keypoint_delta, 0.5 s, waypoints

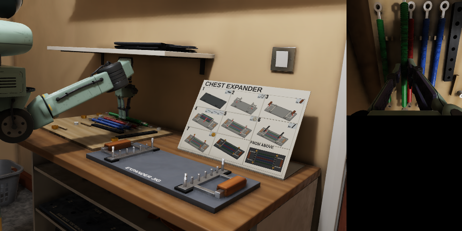R -222 295 1513, 0 100 0, -70 0 -71, 15. Base. Camera 354, 1 19 98, 100 -5 0

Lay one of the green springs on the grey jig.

R503502307494500494506500504 B500500500
